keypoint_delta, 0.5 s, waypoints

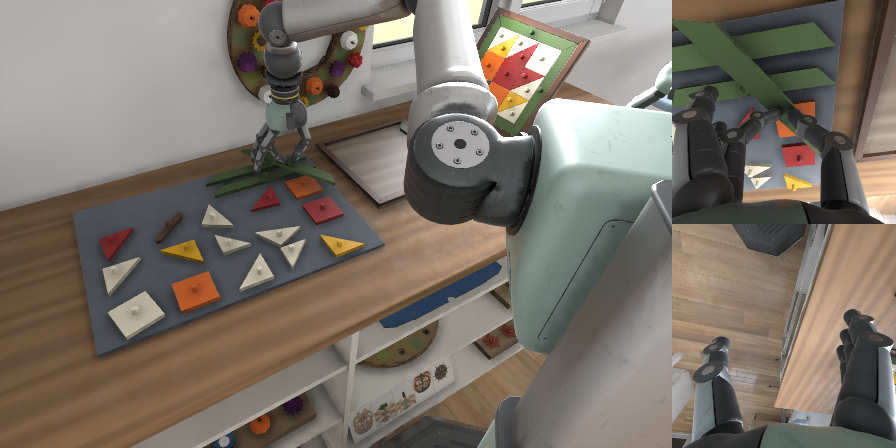R 599 399 699, 1 100 -1, -75 1 67, 126, tips 0 -75 145, 23 74 147, 0 74 147, -23 74 147. L -94 571 872, 1 100 1, 96 -1 28, 7, tips 0 13 145, 23 -79 145, 0 -11 146, -23 -79 145. Base. Camera 646, 2 67 74, 100 -3 0

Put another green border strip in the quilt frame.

R501500500499501501499500501r500500500 L635507541497499488509499508t500492497i500501500m500512495r500501500 B500500500
